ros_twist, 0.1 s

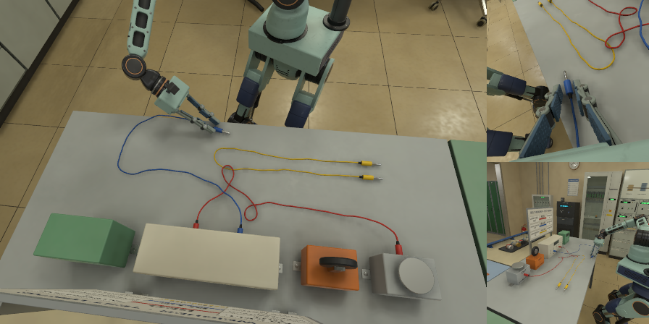R 415 -55 30, -14 78 -61, 98 17 -1, 24. Camera 769 321 754, -36 -26 -90, -54 84 -3

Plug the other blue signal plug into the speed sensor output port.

twist: {linear: {x: -0.002, y: 0.016, z: -0.023}, angular: {x: 0.00, y: 0.00, z: 0.00}}
gripper: {position: 0.024}
